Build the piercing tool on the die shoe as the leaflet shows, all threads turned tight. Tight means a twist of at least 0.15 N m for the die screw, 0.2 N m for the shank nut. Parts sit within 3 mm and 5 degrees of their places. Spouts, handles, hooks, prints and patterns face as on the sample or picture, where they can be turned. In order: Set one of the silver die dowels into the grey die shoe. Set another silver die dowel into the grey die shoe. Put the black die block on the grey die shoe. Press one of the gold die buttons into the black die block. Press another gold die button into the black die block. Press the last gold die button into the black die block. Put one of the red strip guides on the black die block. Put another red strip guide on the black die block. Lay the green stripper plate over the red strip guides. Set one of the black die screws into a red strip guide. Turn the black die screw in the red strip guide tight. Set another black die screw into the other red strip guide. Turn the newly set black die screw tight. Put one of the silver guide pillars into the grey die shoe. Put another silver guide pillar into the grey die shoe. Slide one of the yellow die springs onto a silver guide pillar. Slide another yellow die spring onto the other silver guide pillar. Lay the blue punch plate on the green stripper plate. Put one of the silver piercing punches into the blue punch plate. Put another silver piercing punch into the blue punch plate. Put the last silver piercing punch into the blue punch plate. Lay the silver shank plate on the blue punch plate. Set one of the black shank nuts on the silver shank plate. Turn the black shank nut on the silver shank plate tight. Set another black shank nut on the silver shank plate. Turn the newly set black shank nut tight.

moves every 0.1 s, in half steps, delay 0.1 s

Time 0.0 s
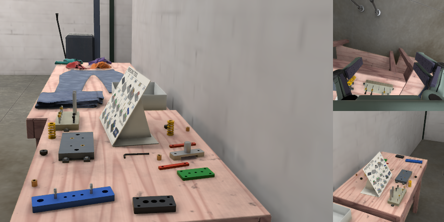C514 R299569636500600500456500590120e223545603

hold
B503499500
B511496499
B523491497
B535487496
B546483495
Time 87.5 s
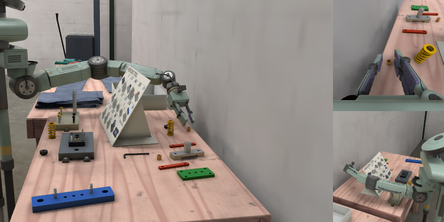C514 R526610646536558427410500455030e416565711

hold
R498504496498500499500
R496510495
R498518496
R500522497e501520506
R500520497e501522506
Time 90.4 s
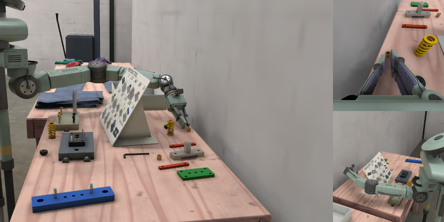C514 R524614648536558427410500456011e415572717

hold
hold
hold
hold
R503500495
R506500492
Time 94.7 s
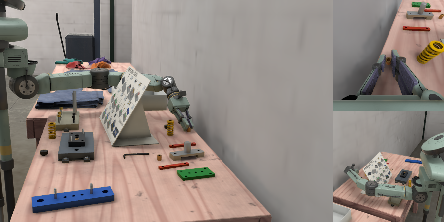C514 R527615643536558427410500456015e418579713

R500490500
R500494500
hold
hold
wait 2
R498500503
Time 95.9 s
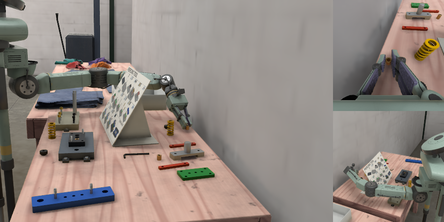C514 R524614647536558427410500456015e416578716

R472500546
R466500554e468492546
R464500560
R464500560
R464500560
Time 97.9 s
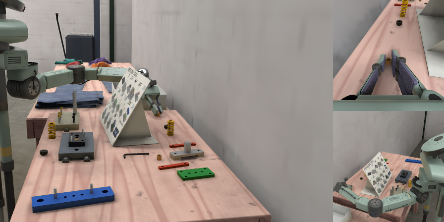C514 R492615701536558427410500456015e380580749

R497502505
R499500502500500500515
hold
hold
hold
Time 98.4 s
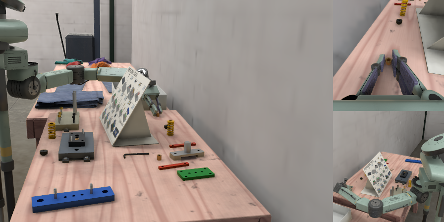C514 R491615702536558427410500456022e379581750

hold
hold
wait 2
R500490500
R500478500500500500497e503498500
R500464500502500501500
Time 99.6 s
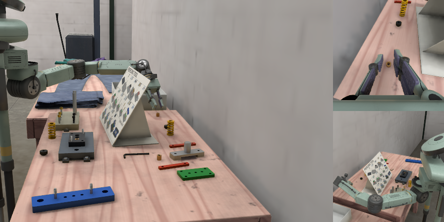C514 R492607702533567434410501457027e381573748

R501502498536502516500
R501502498536504516500
R503502500536504516500e536442457
R502502497536504516500
R502500497536502516500e537464455
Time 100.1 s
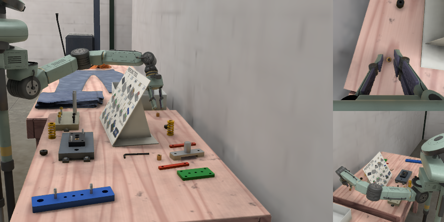C514 R492608701521588458408502460027e389559740

R501502498536502516500e542482459
R503502500534502517500e540490457
R503500500534504517500e541494456
R501500498533504516500
R500500500530502514500e533496460
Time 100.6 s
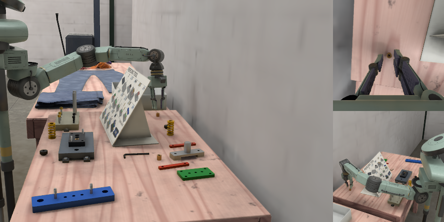C514 R493608701506599486407501463027e399553728

R500504500520502510500
R500508500511502505500e515512489
R500512500506500502500
R500512500
R500510500
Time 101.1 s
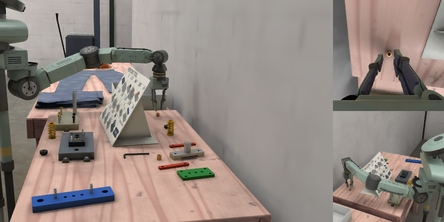C514 R493610701500600500407500464027e405554723

R500508500
hold
hold
hold
R500508497
R499518494
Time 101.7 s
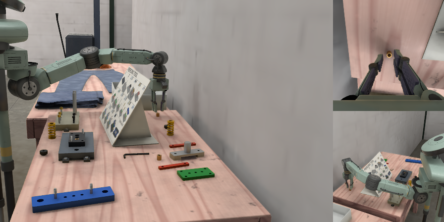C514 R493611701500600500407500464027e405555723

R498522496
R498520499
R500512500
hold
hold
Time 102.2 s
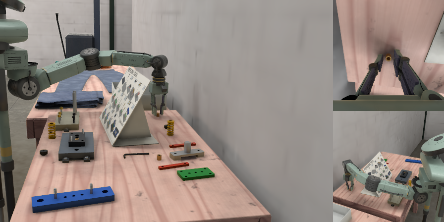C514 R492616700500600500407500463027e405557724

R500500500500502500483
hold
hold
hold
hold
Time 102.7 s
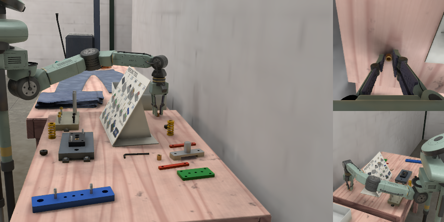C514 R492616700500600500407500464017e405557724

hold
hold
R500500500500500500496
R500496500500500500505
R500482500
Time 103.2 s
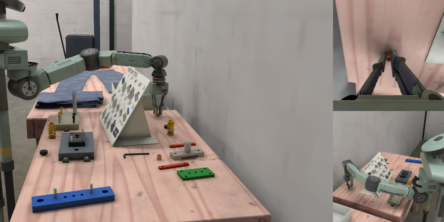C514 R492616700500600500407500464014e405557724

R498462499500504500500
R494440498500506500500
R486426502500506500500e490462493
R472418505500506500500e476454503
R457416509499506502500e468464514
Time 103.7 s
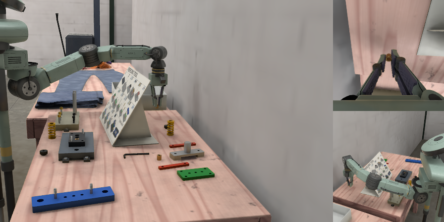C514 R491605700500600500406500467013e404552723

R447414509499504502500e464476523
R445414512499504502500
R441416517
R438430522502502501500
R436450528502502501500
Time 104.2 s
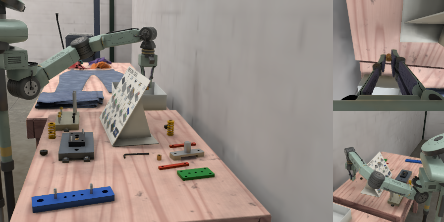C514 R476581704501600499404500471013e394543728

R431472532499504502500e445500542
R422488530499506502500e440512550
R411496525499508502500e427508551
R404500508499512502500e420502544
R399502490499516502500e422502538
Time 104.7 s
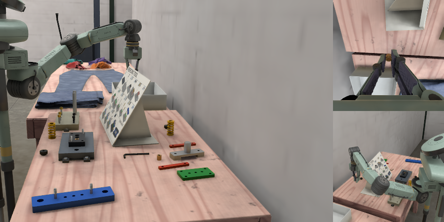C514 R456575711501600500403501476013e377541739

R400502475500520503500e428502529
R401500464500524503500e437504524
R411500449499526502500e451504517
R425502437499528502500
R441506424498530503500
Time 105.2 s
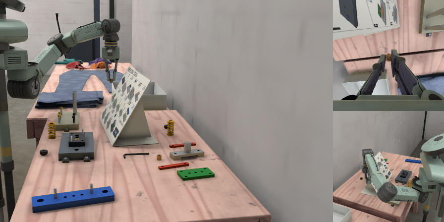C514 R434575703501600500400501494013e359542746

R452510412498532503500
R459518402499530502500
R463526400499522502500
R464532398e546498484
R467532398497500500500e557504482
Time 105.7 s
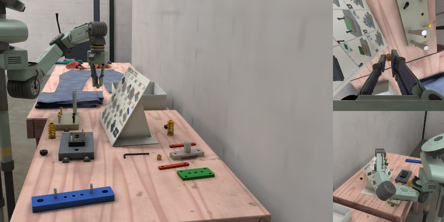C514 R420579679500600501402500519013e362541745

R469528399497494500500e556492473
R470524398e566490463
R471520396e577496457
R472516394497506500500e582496448
R475512394500520500500e596506438
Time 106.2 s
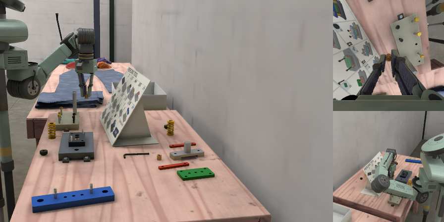C514 R412586652500600500402500517013e378539737

R478508393498530499500e594506427
R483508390497532500500e598512415
R488506393497528500500e591514407
R495506393499524502500e576504400
R503506392498520499500e559496397
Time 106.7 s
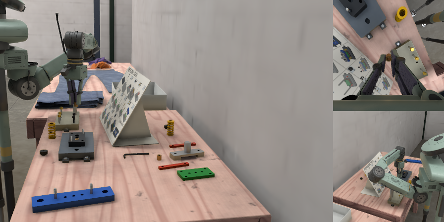C514 R407588625499600500409499541013e402541716

R513506392498514499500e562516392
R521508395498508499500e555522395
R530512396498506499500
R538514399498508499500
R539518410498512499500
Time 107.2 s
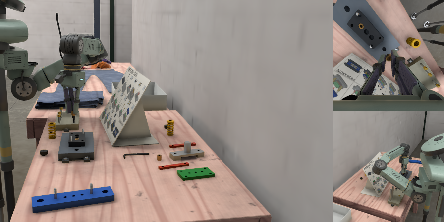C514 R412590597499600501413499550013e417543688

R539524425498516499500
R526530453498516499500
R514534480498512499500
R505538496498510499500
R504536501498508499500e505512506
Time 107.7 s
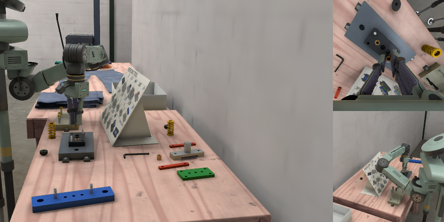C514 R418597584499600500420499560013e421548673

R502524501
R502510501500502500500
R500504500
hold
hold
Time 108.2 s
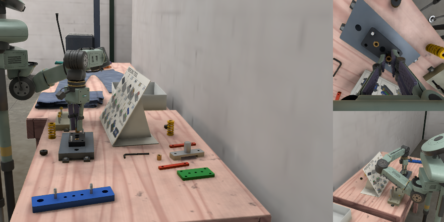C514 R418602584499600500422500563013e422550673

hold
R500502500
R500506497
R498508496
R498510496
R498510499
R500512500
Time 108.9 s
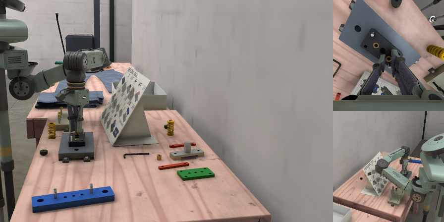C514 R418603583500600500422500563013e423550673

R502512501
R502512501
R500514500
hold
R500500500
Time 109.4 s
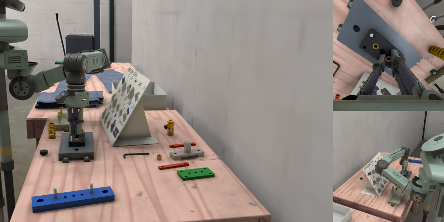C514 R418605583500600500422500563013e423551673

hold
hold
R500500500
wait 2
R500500500500500500510
R500500500500500500508
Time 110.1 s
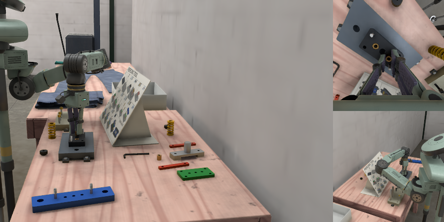C514 R418605583500600500422500563013e423551673

hold
hold
hold
R500494500
R500490500
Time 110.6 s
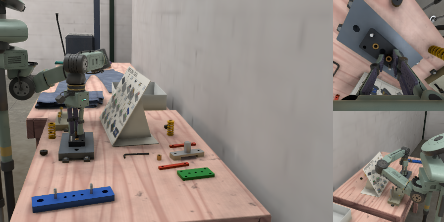C514 R418605583499600500422500563022e423551673

R500486500
R498486499
R498490499
hold
hold
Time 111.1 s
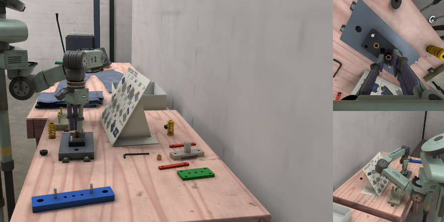C514 R418602583500600500422500563022e422550673

R500500500500500500478
hold
hold
hold
hold
hold
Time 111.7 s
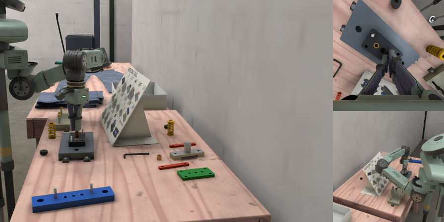C514 R418602583500600500422500563000e422550673

R500504500
R500510500
R500514500
R500516500
R500518500
